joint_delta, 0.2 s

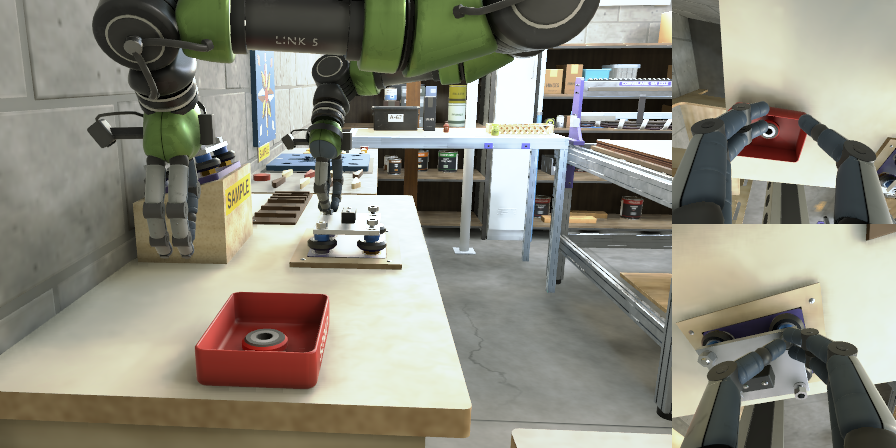R joints -7 23 59 40 -85 84, 581 -89 71, 0 0 -100, 14 -99 0, 0, tips 0 -7 141, 12 8 145, -12 12 146. L joints 25 19 75 40 -94 90, 562 367 126, 0 0 -100, 38 -93 0, 32, tips 0 25 145, 12 -25 146, -12 -25 147. Torso joints 829. Base. Camera 176 871 291, 36 -90 -24, -93 -37 0

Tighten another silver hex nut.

R500497495501511496500t500516491i500485492m500482491 L500500500500500500500t500500500i500500500m500500500 B500500500
